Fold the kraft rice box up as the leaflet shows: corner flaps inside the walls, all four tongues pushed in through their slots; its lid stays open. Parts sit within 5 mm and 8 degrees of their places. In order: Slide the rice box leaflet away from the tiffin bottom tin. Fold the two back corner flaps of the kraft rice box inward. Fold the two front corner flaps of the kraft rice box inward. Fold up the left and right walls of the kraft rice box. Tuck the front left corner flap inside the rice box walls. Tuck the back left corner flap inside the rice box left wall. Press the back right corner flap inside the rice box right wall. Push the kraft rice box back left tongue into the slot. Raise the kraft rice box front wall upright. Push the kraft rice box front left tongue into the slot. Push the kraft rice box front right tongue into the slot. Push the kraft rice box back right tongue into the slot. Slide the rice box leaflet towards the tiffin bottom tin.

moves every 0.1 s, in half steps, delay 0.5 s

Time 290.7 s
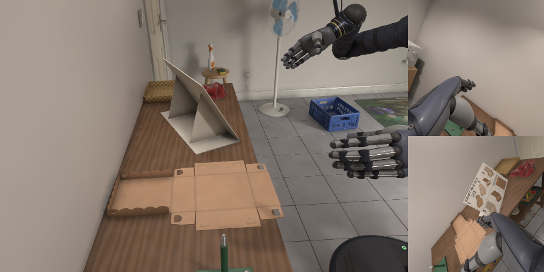C530 R574570490447536423433538564096t515488623i521606624m504606625r487607622l472604602e642588572 L561575367419529551558529576096t515512623i521394624m504394625r487393622l472396602e666631365

B520500510
B533500516
B545501521
L491504500 B553501525
R494502499 B558501526
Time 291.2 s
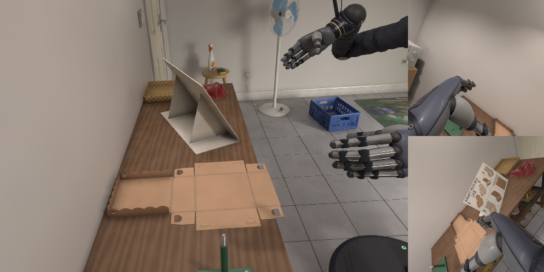C530 R573570489448536423433538563096t515488623i521606624m504606625r487607622l472604602e640588572 L561574366419529551558529576096t515512623i521394624m504394625r487393622l472396602e664631365

B561501527
B561502529
B558502528
B552501522
B543501517
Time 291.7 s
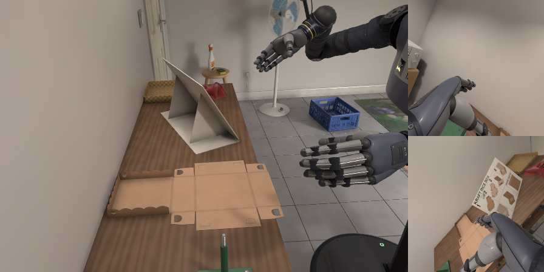C530 R544570484454536419428538558096t515488623i521606624m504606625r487607622l472604602e605588571 L542575361415529544552529581096t515512623i521394624m504394625r487393622l472396602e646631368

B532501515
R509496501 B520500509
hold
hold
hold
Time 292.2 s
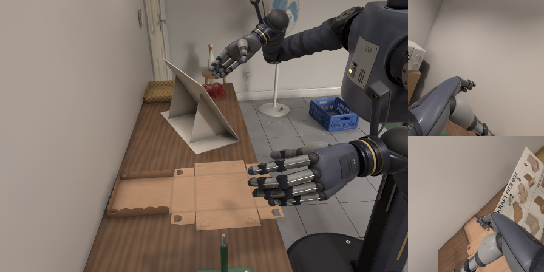C530 R511571475462536415423538551096t515488623i521606624m504606625r487607622l472604602e564588567 L521575352411529536544528585096t515512623i521394624m504394625r487393622l472396602e625631369

hold
hold
hold
hold
hold
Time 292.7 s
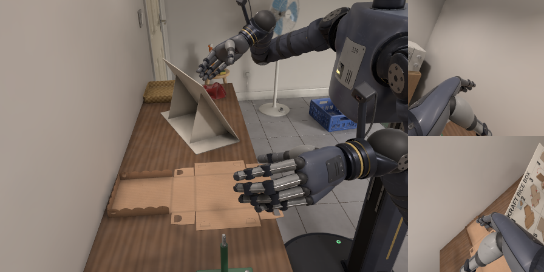C530 R507570473463536414422538549096t515488623i521606624m504606625r487607622l472604602e558588567 L519575350411529534542529586096t515512623i521394624m504394625r487393622l472396602e621631369

E497501
E479506
E449515
E417524
E395531
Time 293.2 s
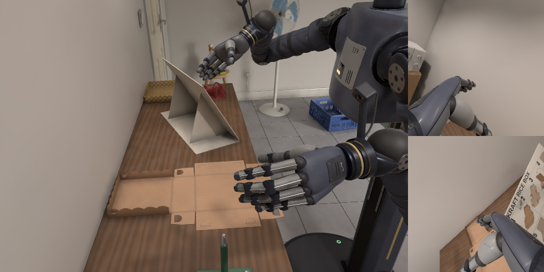C530 R507570473463536414422538549096t515488623i521606624m504606625r487607622l472604602e558588567 L518575350411529534542529586096t515512623i521394624m504394625r487393622l472396602e621631369

E391532
E406527
E438518
hold
hold
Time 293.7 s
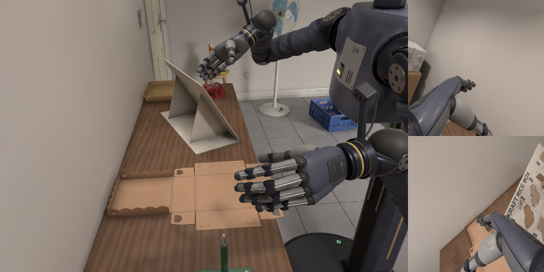C530 R506570473463536414422538549096t515488623i521606624m504606625r487607622l472604602e558588567 L518575350411529534542529586096t515512623i521394624m504394625r487393622l472396602e621631369

hold
hold
hold
hold
hold
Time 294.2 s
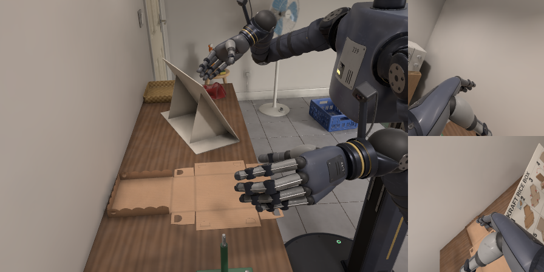C530 R506570473463536414422538549096t515488623i521606624m504606625r487607622l472604602e558588567 L518575350411529534542529586096t515512623i521394624m504394625r487393622l472396602e621631369

Li499500500m500504500
Li498500500m500524497r500516501l500505502
Li496500500m501551480r500543492l502529507
Li495500500m502555456r502563465l506558492
Lm502535456r503549448l507559464
Lm501513472r502524457l505535455
Lr501504479l501509465
Lm500502495
Lr500500498
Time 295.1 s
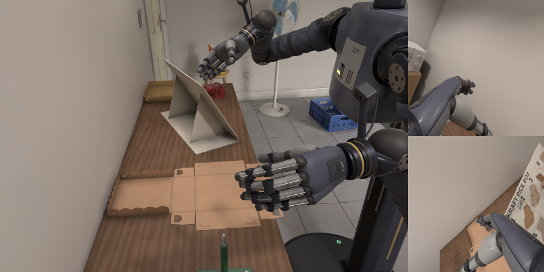C530 R506570473463536414422538549096t515488623i521606624m504606625r487607622l472604602e558588567 L518575350411529534542529586083t515512623i518395624m505432615r487424619l473413608e621631369

Ri499500500m500496500 Lr500499496l501499498
Ri497500500m500476497r500484501l500495502 Lm500500499r500500498
Ri496500500m501449480r500456492l502471507 Lr500500498
Ri495500500m502444456r502437465l506442492 Lr500500499
Rm502464456r503451448l507441464
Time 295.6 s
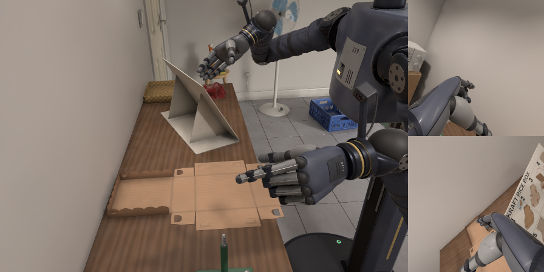C530 R506570473463536414422538549096t515488623i521606624m504606625r487607622l472604602e558588567 L518575350411529534542529586071t515512623i515396624m506456576r490461570l478462561e621631369

Rm501487472r502477457l505465455
Rl501492465
Rm500499495l500500488
Rr500500498l501500498
Rr500500498l501500498
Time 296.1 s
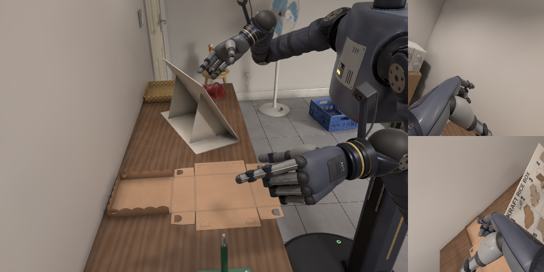C530 R506570473463536414422538549074t515488623i516605624m505549595r488550602l475559604e558588567 L518575350411529534542529586071t515512623i515396624m506457574r490460567l479461560e621631369

R500500500498498500500t500504501i500491502r500501496l500501497 L498502502498502500500t500496501i500504501
R502498494488490494500t500512501i500483499 L486514512492508494500t500488501i500512501
R504496488478480488500t500511501i500484497 L472526522486516490500i500512500
R506492486468474482500t500512499i500488490 L460536532478522488500t500488499
R510488486458470478500t500510494i501488484 L456542538474526486500t500490494i500508489
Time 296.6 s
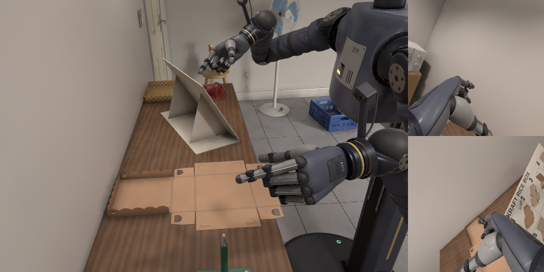C530 R506570473463536414422538549072t515488623i515605624m506544575r490539570l479538563e558588567 L518575350411529534542529586071t515512623i515396624m506457574r490460566l479461560e621631369

R514484488454470476500t500512487i501489487 L458542542472530486500t500487487i500512482
R516480492452472474500t500512484i501490492 L460542544470532488500t501488484i501511484
R516474496452474474500t501510487 L462542546470530490500t500495491i500503493
R514472498450476474500t501511494i501495500 L464542546470532492500t500497495
R514470502448478472500t500505499i501495498m500500499r500500499l501500499 L468540546468532494500t499497499i500502499m500500499r500500499l500500499
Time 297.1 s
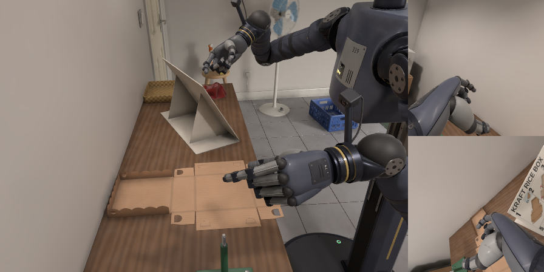C530 R508568470481521404421554527047t515502624i515585618m506543575r490540566l478539560e564591570 L512582356419541541556536575050t515498624i515410625m506457574r490460566l479461560e622627360

R512466506448480470500t500502499i500498500m500500499r501500500l501500500e520552472 L470538546468532496500t500498498i500501499m500499500l500501500
R510464512448482468500t500502499m501500500 L474538548470534498500t500497500i501504498m500500499l500500499
R508464514446484468500m500500501r500500501 L476538546470534498500t500500499i500500499m500500501l500500501
R504466518446486468500i500499500 L478536544470534500500i500499500
R498466522446488466500t501507498i502491497m500500498r499500498l500500498 L480536544472536502500
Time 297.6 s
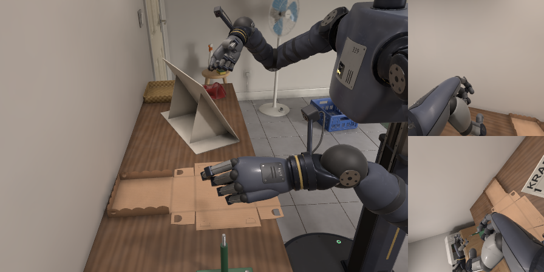C530 R513560468505476403436574478023t517520607i517571608m506543575r490540566l478539560e572600569 L502595369437561548578546542031t516485609i516421609m506457574r490460566l479461560e619617345

R494466526446488464500t500501500i500500501m500500499r500500499l500499500 L482536544472536504500
R490468530446490464500i499502501l500500501 L484536542472536506500
R484472534446494462500m500500501r500500501l500500501 L486536540472536508500
R480476536446496460500 L488534538472536510500
R474482538446496460500i500501500 L490534538474536510500
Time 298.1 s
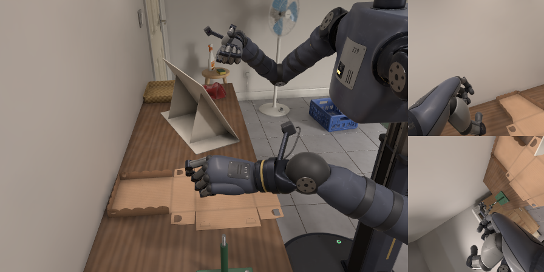C530 R515548473503430429465566433019t516523606i517570607m506543575r490540566l479539560e577615559 L495606382454576545586552500028t516483607i516423607m506457575r490460566l479461560e609604332

R470486540448498458500 L490534536476536510500
R466492542448498456500 L492534534476536512500
R462498542448500456500 L492534532478536514500
R460504542450502454500 L494534530478534516500
R458512542452502452500 L496534528478534516500
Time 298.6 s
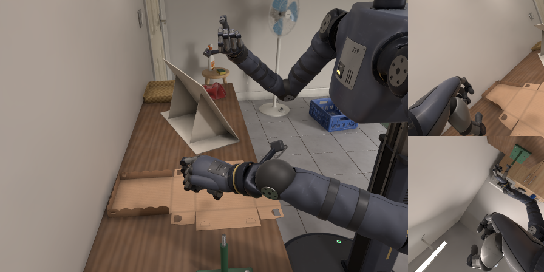C530 R510539484476407473489531405018t516524606i517570608m506543574r490540566l479539560e583626546 L492617392463585537575551458029t516483607i516422608m506457575r490460566l479461560e596597329

R456518542454504452500 L496534526480536516500
R454522540454506452500 L496532522482534516500
R454530538454506450500 L496528516484528514500
R456536534456506448500 L498522512488522510500
R458542532460506446500 L500514508492516508500
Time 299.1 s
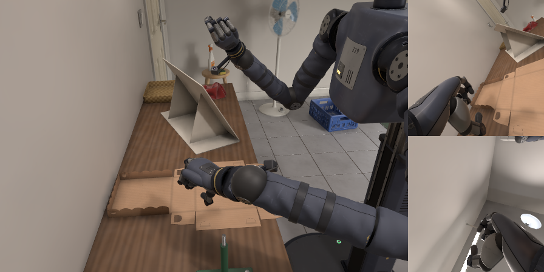C530 R497539498438423516493485401018t516524606i517570608m506543574r490540566l479539560e586628542 L490627401463588530548546426029t516483607i516422608m506457575r490460566l479461560e587603335

R462546530462506446500 L500510506494512506500
R466550526462506446500 L500506504
R468552522464506444500 L500504502500502502500
R472554518466506442500
R478556514468506442500
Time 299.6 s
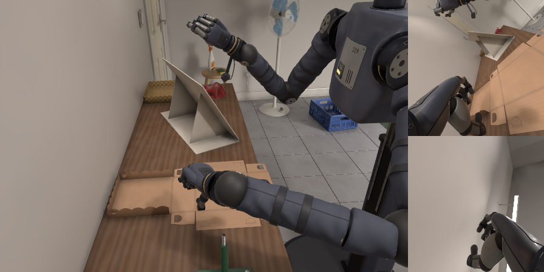C530 R484550510414474544472452417018t516524606i517570608m506543574r490540566l479539560e579622548 L489635406460587528520538410029t516483607i516422608m506457575r490460566l479461560e582606340

R486558512470504440500
R492558510472504440500
R498554506474502440500
R504552504476502440500
R512548502480500440500
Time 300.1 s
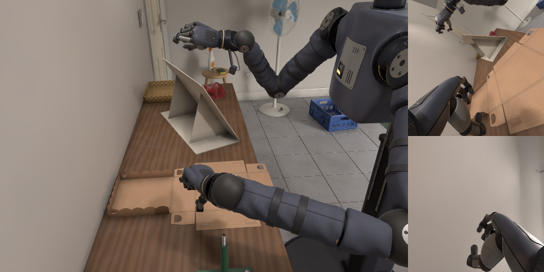C530 R475567516419536547441449437018t516524606i517570608m506543574r490540566l479539560e567616547 L489636407459587528515537409029t516483607i516422608m506457575r490460566l479461560e582607341

R518544500482498442500
R518534500486498450500
R516526500490498460500
R514518500494498470500
R510512500496498480500e490488504
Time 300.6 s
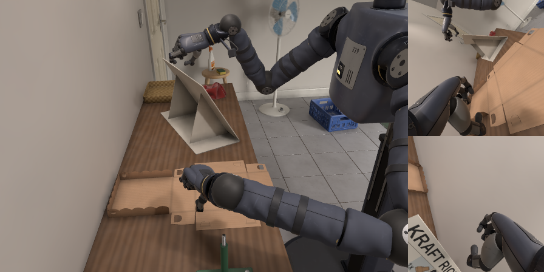C530 R476584517456583533417476449018t516524606i517570608m506543574r490540566l479539560e556609543 L489636407459587528516537409029t516483607i516422608m506457575r490460566l479461560e582607341

R506506500498498490500e496488512
R504502502498500494500
Re500494508
R500500500 L500500500
hold
